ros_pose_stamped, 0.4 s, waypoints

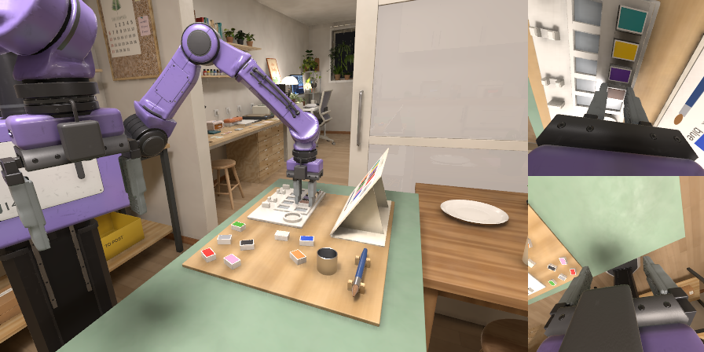R 489 -15 230, 0 0 -100, 0 -100 0, 94. L 402 541 37, 0 0 -100, 96 28 0, 31. Base. Camera 846 -93 371, -66 69 -31, 73 68 -5
right_pose: {position: {x: 0.4887, y: -0.0148, z: 0.2299}, orientation: {x: 1.000, y: -0.001, z: 0.001, w: 0.000}}
right_gripper: {position: 0.0940}
left_pose: {position: {x: 0.4018, y: 0.5406, z: 0.0374}, orientation: {x: 0.599, y: 0.801, z: 0.000, w: 0.001}}
left_gripper: {position: 0.0311}
base: {forward: 0.0000, left: 0.0000, turn_left: 0.000}

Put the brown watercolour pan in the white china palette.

right_pose: {position: {x: 0.4891, y: -0.0152, z: 0.2297}, orientation: {x: 1.000, y: -0.001, z: 0.000, w: 0.000}}
left_pose: {position: {x: 0.4021, y: 0.5402, z: 0.0358}, orientation: {x: 0.599, y: 0.801, z: 0.000, w: 0.001}}
left_gripper: {position: 0.0461}
base: {forward: -0.0002, left: 0.0000, turn_left: 0.000}
